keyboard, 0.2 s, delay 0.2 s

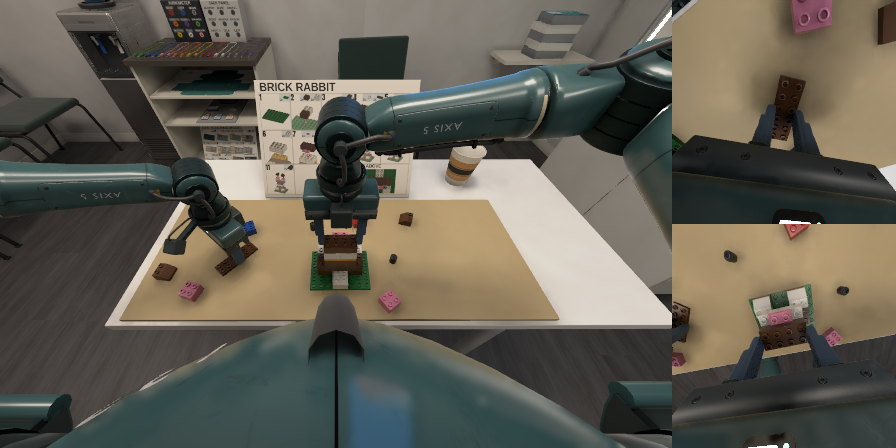R 8 354 276, 0 100 1, 100 0 1, 60. L -229 456 306, -1 100 0, -76 0 64, 25. Base. Head 0 49. Camera 1214, 0 75 66, 100 0 0

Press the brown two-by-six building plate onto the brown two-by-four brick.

R> r1 w1 z12 L> r3 x25
